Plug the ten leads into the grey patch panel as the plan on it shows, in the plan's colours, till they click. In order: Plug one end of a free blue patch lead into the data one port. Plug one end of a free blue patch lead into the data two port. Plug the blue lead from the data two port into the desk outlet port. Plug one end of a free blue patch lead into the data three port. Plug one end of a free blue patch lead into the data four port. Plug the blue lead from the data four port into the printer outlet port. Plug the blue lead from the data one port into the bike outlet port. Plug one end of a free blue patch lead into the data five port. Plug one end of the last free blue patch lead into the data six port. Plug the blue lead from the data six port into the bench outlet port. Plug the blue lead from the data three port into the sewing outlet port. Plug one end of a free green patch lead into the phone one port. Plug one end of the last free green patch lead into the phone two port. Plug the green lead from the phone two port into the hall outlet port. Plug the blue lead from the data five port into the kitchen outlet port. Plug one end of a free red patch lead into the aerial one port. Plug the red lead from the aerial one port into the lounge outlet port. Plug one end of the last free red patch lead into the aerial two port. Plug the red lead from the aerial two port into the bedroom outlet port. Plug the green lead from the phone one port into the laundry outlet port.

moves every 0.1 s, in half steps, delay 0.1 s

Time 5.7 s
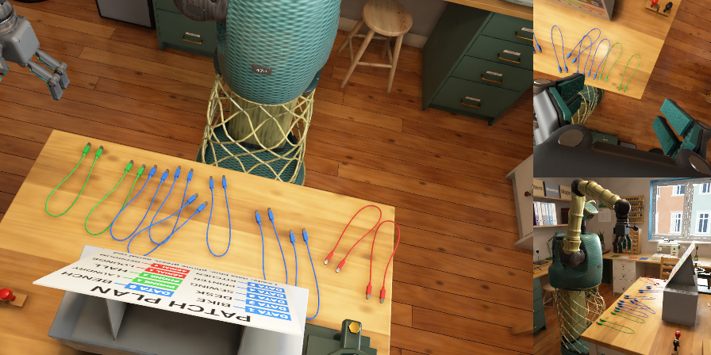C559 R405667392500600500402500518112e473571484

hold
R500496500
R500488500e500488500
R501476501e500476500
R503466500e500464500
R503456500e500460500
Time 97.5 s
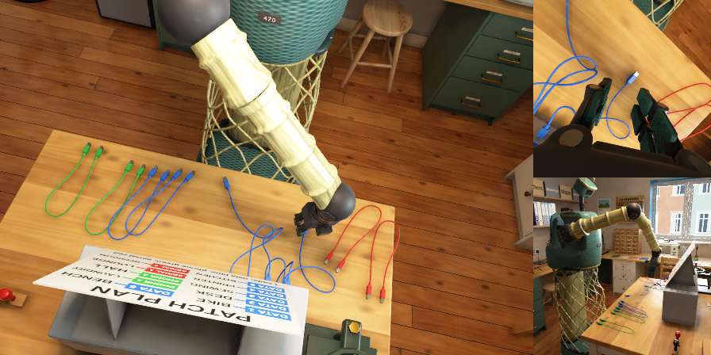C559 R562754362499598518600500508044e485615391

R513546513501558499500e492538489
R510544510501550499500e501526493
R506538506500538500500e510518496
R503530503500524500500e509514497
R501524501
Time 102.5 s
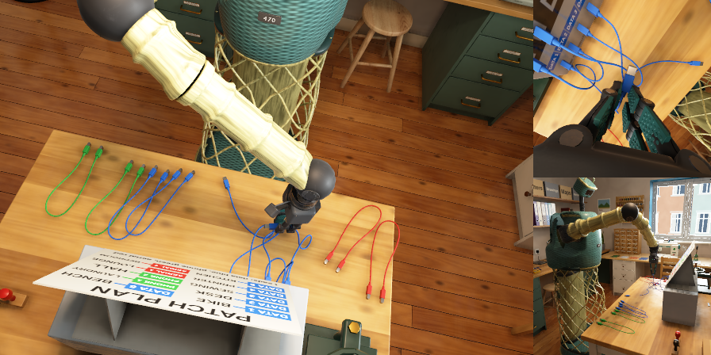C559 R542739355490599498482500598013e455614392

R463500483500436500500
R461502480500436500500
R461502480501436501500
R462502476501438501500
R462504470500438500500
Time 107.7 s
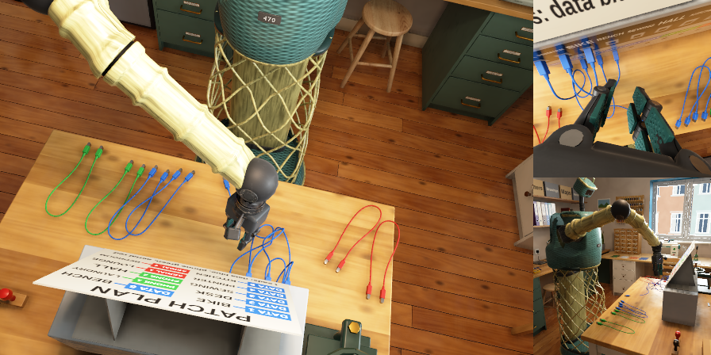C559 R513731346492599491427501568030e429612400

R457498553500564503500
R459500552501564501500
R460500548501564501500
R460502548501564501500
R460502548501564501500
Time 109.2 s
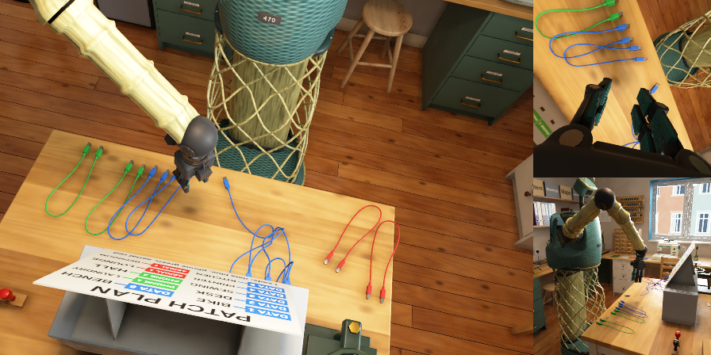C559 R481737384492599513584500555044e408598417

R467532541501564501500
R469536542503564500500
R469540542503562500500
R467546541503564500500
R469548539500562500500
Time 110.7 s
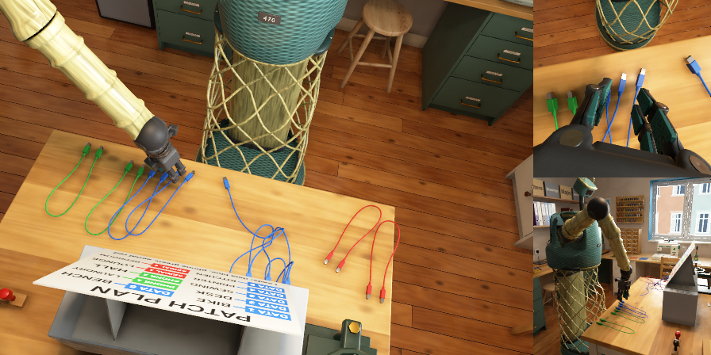C559 R463768406512598515579500439044e394611422

hold
R500500500
R501502501500500500480
R508510511500496500500
R517520520500492500500e524506476
R521524524500490500500
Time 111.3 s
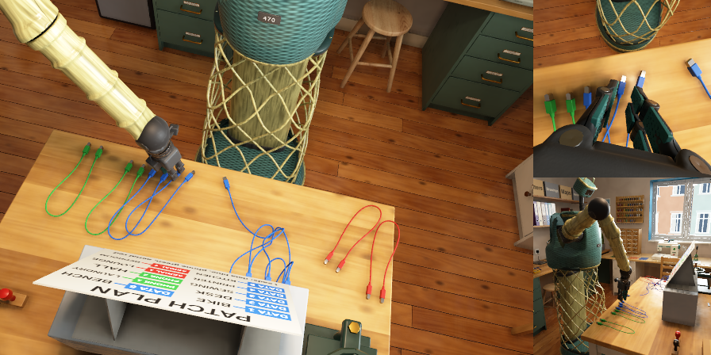C559 R465770409512598515581500441024e397612420

R520524523500490500500
R513522516500492500500
R501518504
R500520500
R500522500
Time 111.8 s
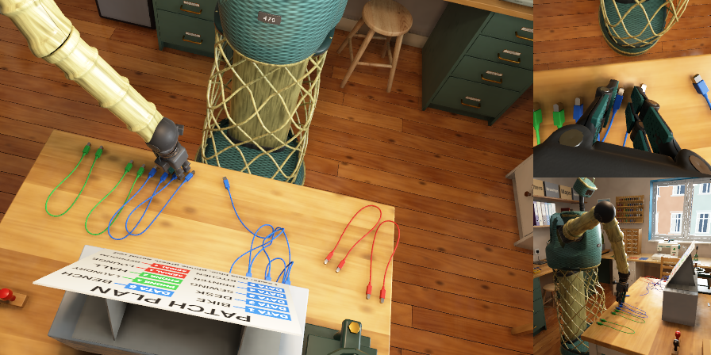C559 R467776412511598516584500445024e401615415

R501518501
R499512496
R485506476
R472502457
R479502467
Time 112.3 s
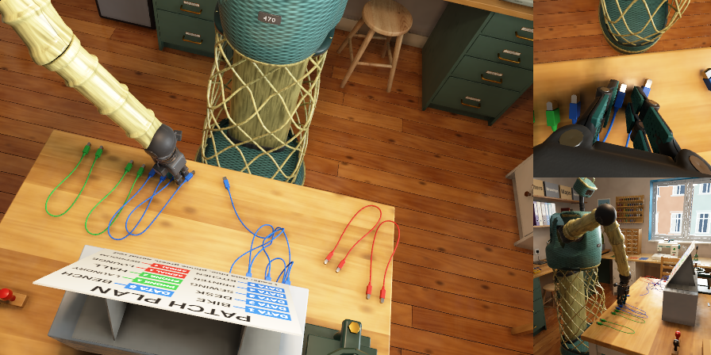C559 R465779408511598516584500445024e401619414

R492504489
hold
hold
R500504500500500500490
R500504500500500500490
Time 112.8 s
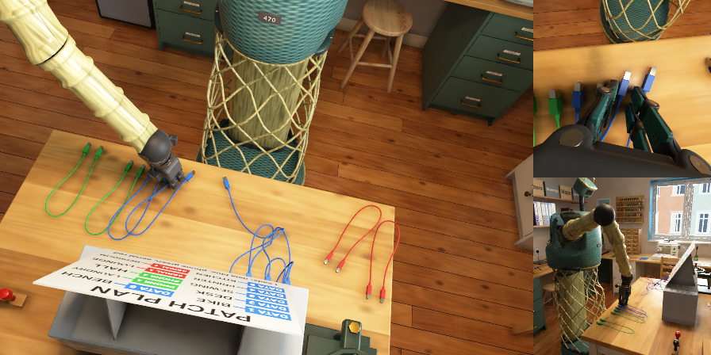C559 R463779406511598516584500445024e399619415

R500504500500500500490
R503504500500500500485
hold
hold
R501496499
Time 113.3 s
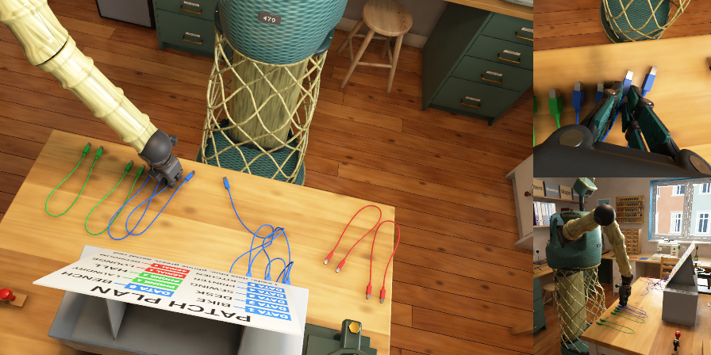C559 R463780405510598516584500445011e399619415

R501482499
R503464494500492503500
R504450484504478507500
R506446472507464516500
R506452460510450521500
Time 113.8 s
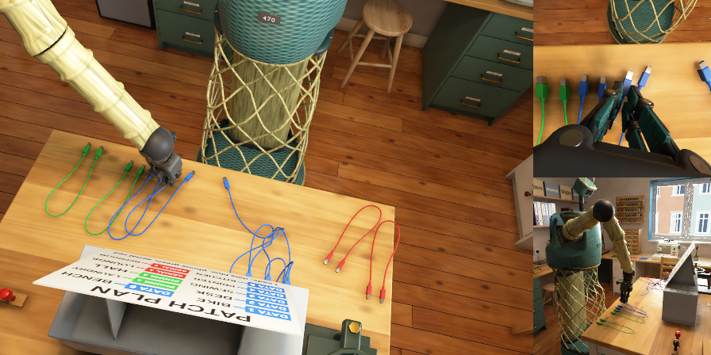C559 R463771403505598518589504455011e400614416

R507460453508442526500
R506466452505440528500
R506468452503440528500
R507470453498442527500
R509472455496440527500
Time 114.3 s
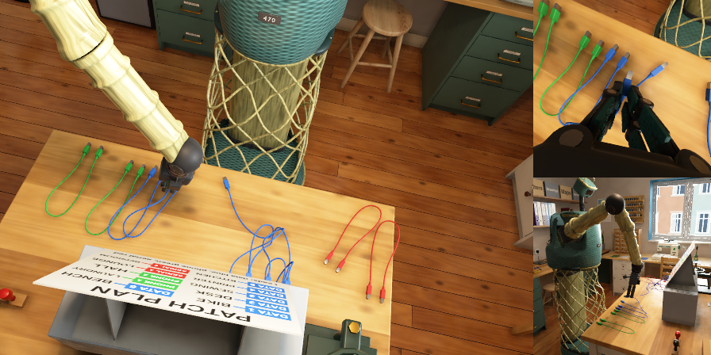C559 R465761391472595517596527506011e421605407

R507474456493440527500
R509476455490440527500
R510476456487440524500
R510478456484440521500
R510480456481440521500
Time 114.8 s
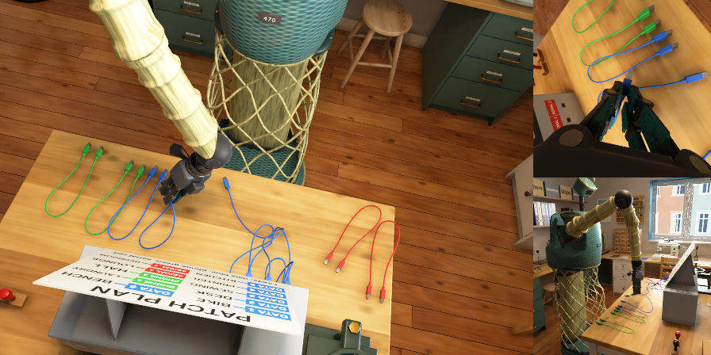C559 R467755379449585487571550550011e448596401

R513482456480440520500
R516484456477440517500
R516486456476440513500
R516488456476440510500
R519490456473438507500
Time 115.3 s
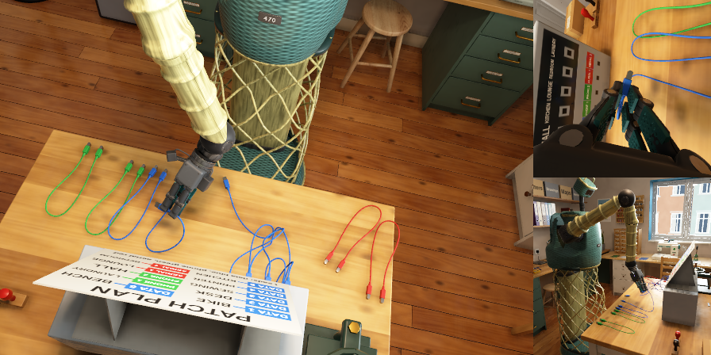C559 R471750367456571445528570566011e464593399

R522492456473440504500
R524496459473440501500
R526500461473440498500
R529506463472438494500e452546488
R530512465472438491500e451554487
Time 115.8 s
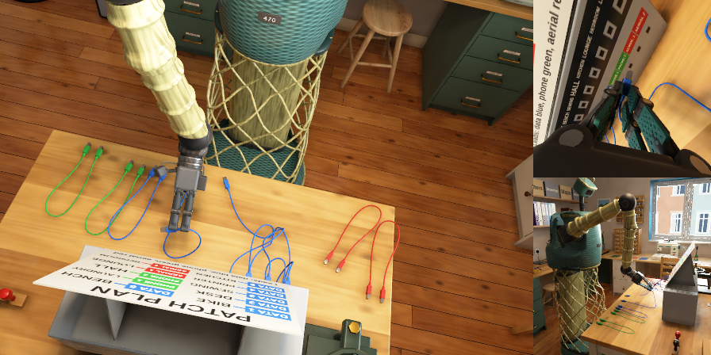C559 R477749355494552415492585553011e458600397

R531518469473438490500e448562487
R533524476476440487500e451566487
R534532483479440484500e461574486
R533538488479438481500e468582484
R531542492482438479500
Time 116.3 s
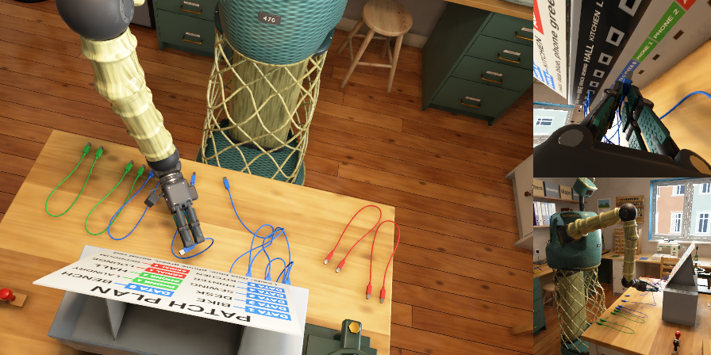C559 R486755347546530417480595523011e447616393

R531546495485438479500
R528548492487440479500
R526546483489442477500
R519540473493450479500
R510528465496462484500
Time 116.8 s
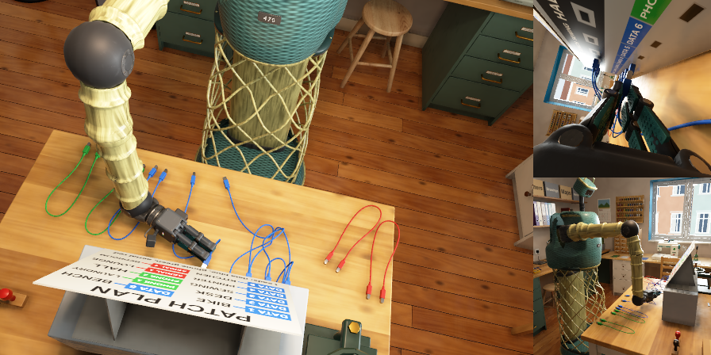C559 R494766343587506452494600502011e444641389

R507516465499476490500
R506508472499490496500
R504504482
R500502492
hold
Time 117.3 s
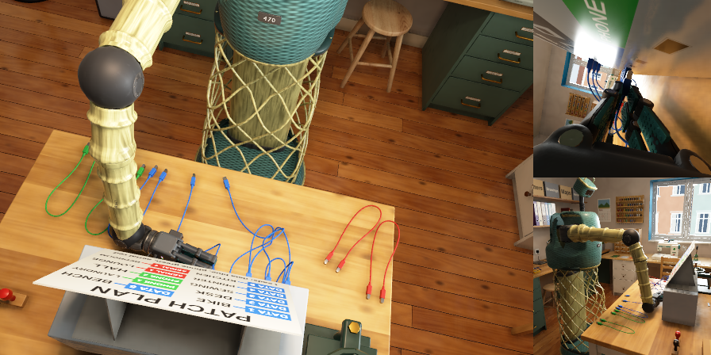C559 R495770336594500466500600500011e447654388

hold
hold
R500498497
R500500494
R499500490
R500500489
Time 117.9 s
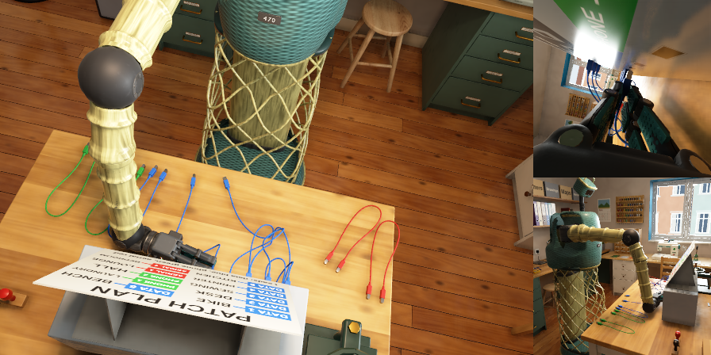C559 R495770335594500466500600500011e447654388

R499500487
R499500490
R499500493
hold
R500500500500500500500
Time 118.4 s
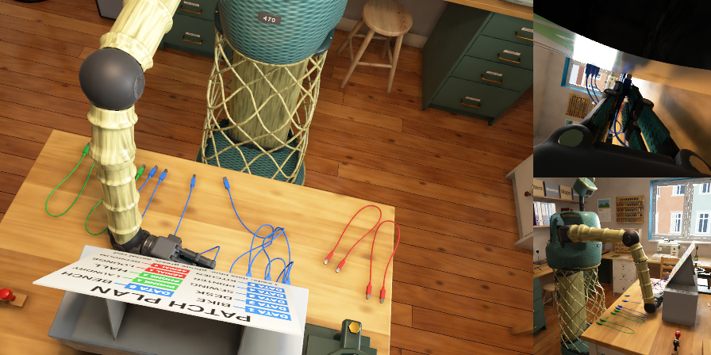C559 R495770333594500466500600500011e447655388

hold
R500500497
R500500492
R499500484
R499500482
R497500480
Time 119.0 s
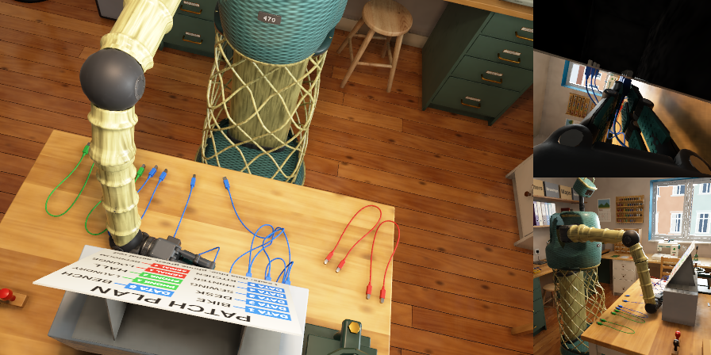C559 R494770331594500467500600500011e447656388

hold
hold
R500500494
R501500501
hold
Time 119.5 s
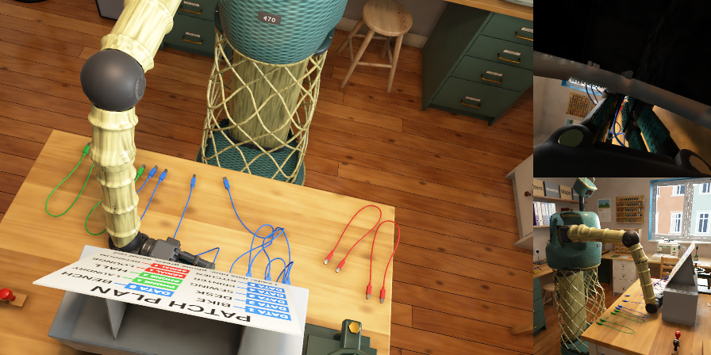C559 R494770331594500467500600500011e447656388

hold
R501500501500500500519
hold
hold
R500498500
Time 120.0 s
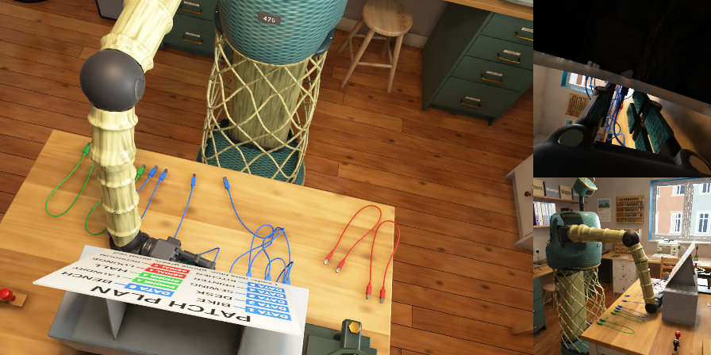C559 R495770331594500466500600500030e447656388

R499498501
R487500507
R476500513501504501500
R463496519503518509500
R455492525504534516500
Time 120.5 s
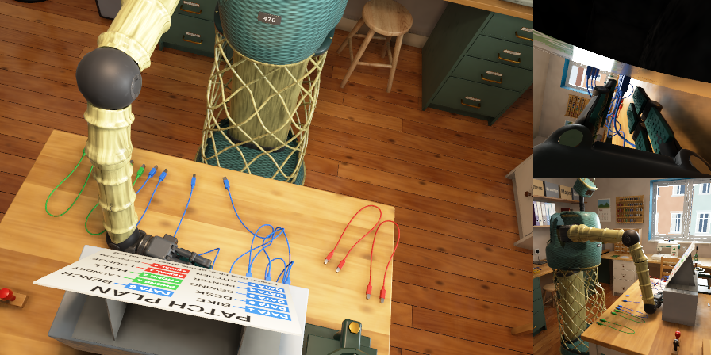C559 R491770333593501463499600500030e445655389

R457476525507546521500
R464462521510552524500e486396511
R476454521513554524500e498390513
R481456527515556521500e508396514
R480464534518558521500
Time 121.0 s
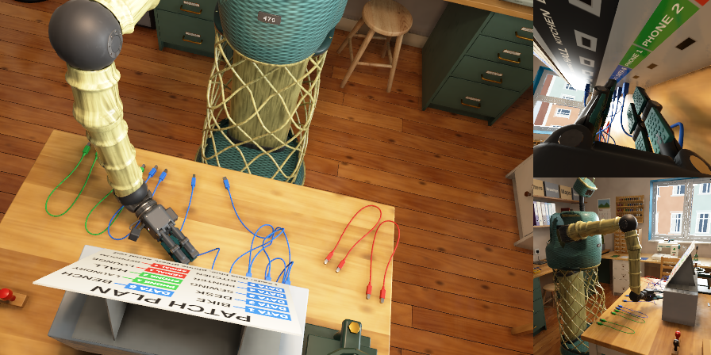C559 R480760340561524424481597516030e441626392

R477478539520556520500
R476488544522558517500
R474494545525558514500e548450503
R474498545525558512500
R476500544527558510500
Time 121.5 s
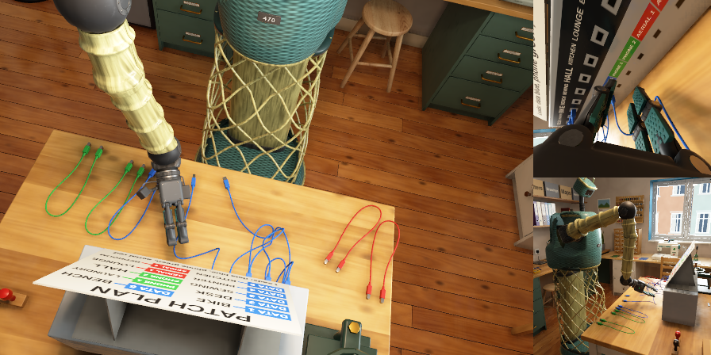C559 R474757351516546413483588543030e447613394

R473502544527560507500
R473502544527560504500e552462505
R477502545528560500500e549462507
R478500544528560497514
R476502544528560495500
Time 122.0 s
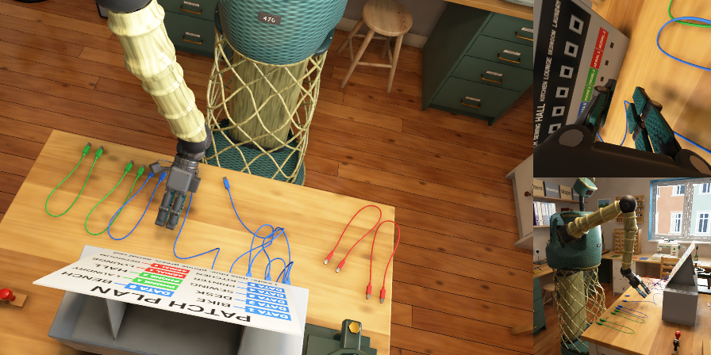C559 R466758365467568435515572568035e460600396

R474502542528560492500
R477502542526558489500
R478500544523560486500
R480502545523560483500
R478502544520560480500
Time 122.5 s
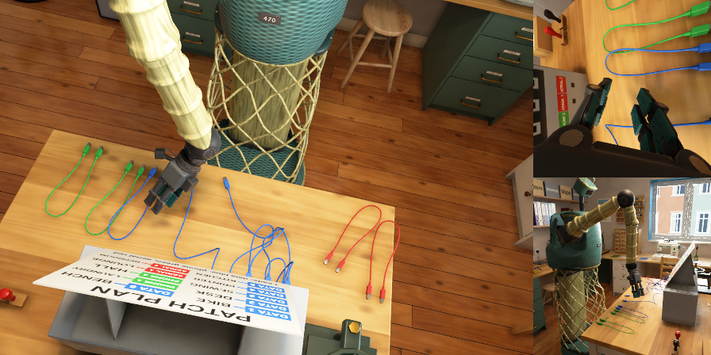C559 R460758377452583472554554564044e459594399

R477504545519560479500
R477504545516560476500
R477504545513558473500
R474504548510560473500
R473508552507560473500
